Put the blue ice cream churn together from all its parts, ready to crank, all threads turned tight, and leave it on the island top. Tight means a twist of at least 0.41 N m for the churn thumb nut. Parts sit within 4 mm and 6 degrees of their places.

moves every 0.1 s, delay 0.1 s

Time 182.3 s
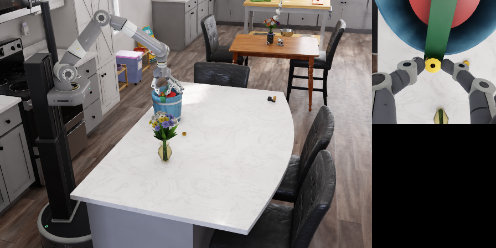C528 R463751842500600500600500494022t500474676i530625657m500520679r470620661e376634847

R500500500500526500500i500493506r500494505
R500500500500532500500i500492506r500495504e499505514
R500499500500531500500t500510497i500492506r500496503
R500499500500519500500i500492506r500496502
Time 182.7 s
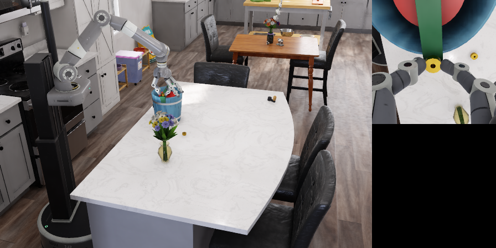C528 R463752841500600500591500457020t500476675i530615665m500519678r470612667e376636852

Ri500492505r500497502
Ri500492505r500498501
Ri500493504r500495503
Ri500493504r500496503
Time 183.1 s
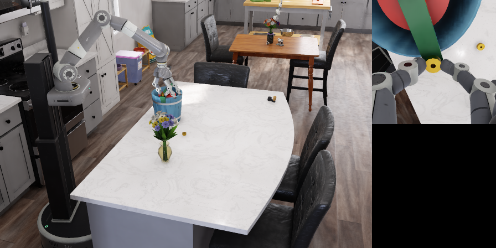C528 R463752841500600500585500448020t500476675i530606671m500520678r470608670e376637853

Ri500494503r500496502
hold
Ri500496502r500500499
Ri500496502r500497501
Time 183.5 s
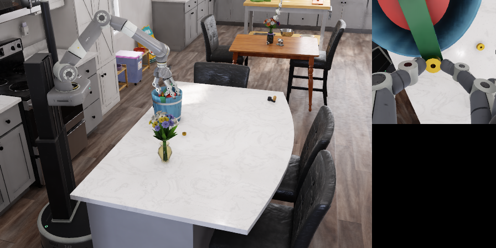C528 R463752841500600500585500448020t500476675i530599675m500520678r470603673e376636853

Rr500495502
Rr500494503
Rr500494503
R500499500500505500500t500518494i500503498m500474488r500500499
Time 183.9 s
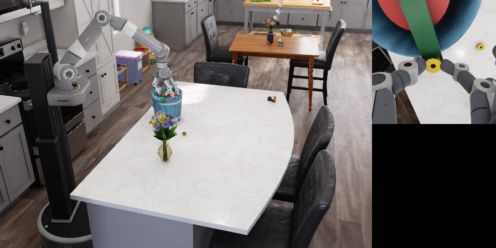C528 R463752841500600500585500448020t500476675i530596676m500520678r470598675e376636853

R500499500500513500500t500528488i500504498m500459477r500502499
R500499500500518500500t500533484i500502499m500453471r500502499
R500499500500520500500i500499500m500452470r500499501
R500499500500520500500i500497501r500497502
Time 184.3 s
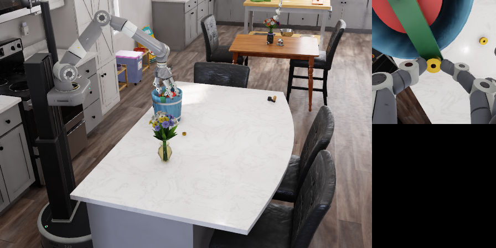C528 R463752841500600500573500432018t500477675i530599675m500519678r470599674e376638855

R500499500500519500500i500497501
R500499500500519500500r500498501
R500499501500520500500
R500499501500520500500
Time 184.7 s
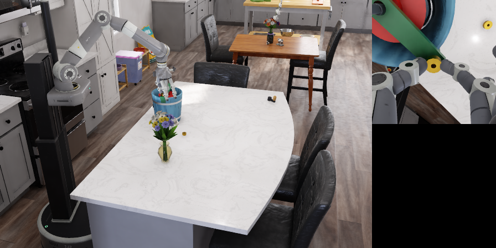C528 R463752841500600500550500413018t500478675i530595676m500519678r470596676e375639858

R500499501500519500500e499505511
R500499501500519500500
R500499501500520500500
R500499501500520500500
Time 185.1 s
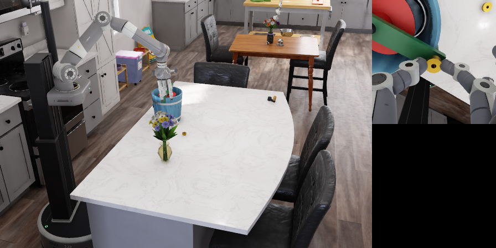C528 R463752841500600500521500402018t500478675i530595676m500519678r470595676e375641862

R500499501500520500500
R500498501500519500500
R500498501500519500500
R500499501500520500500
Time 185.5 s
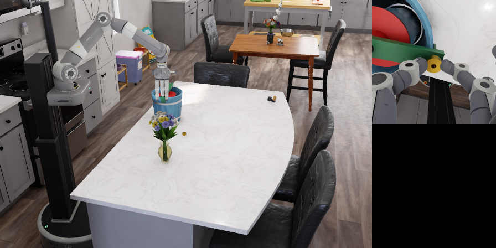C528 R463752841500600500492500400018t500478675i530595676m500519678r470595676e375644865

R500499501500520500500
R500498501500519500500
R500498501500520500500
R500499501500517500500
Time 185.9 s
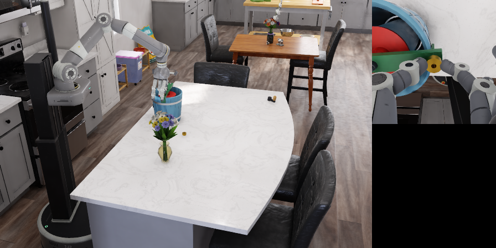C528 R462752841500600500462500407018t500478675i530595676m500520678r470595676e375646869

R501499501500511500500
R501498501500508500500
R500500500500499500500
hold
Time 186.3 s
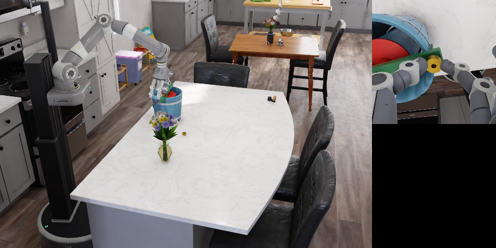C528 R463752841500600500449500414018t500478675i530595676m500520678r470595676e375647870

hold
hold
hold
R500500500500509500500
R500500500500517500500
